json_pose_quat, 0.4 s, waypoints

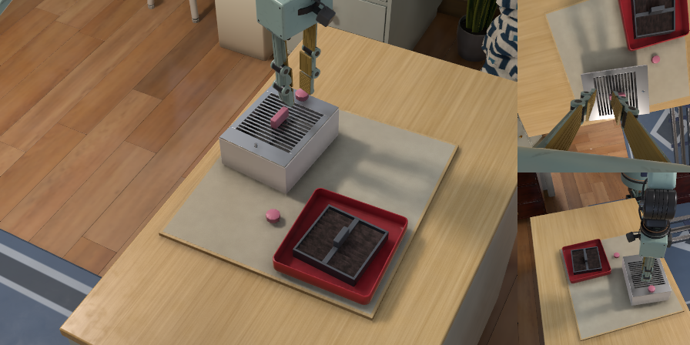R 928 -319 962, 1 0 -100, -94 35 -1, 40. Camera -131 -905 2001, 58 38 -73, 50 -86 -5
{"arm": {"position": [0.928, -0.319, 0.962], "rotation": [0.002, -0.569, 0.822, -0.004], "gripper": 0.040}}

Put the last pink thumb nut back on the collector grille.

{"arm": {"position": [0.859, -0.339, 0.964], "rotation": [-0.001, -0.762, 0.647, -0.003]}}
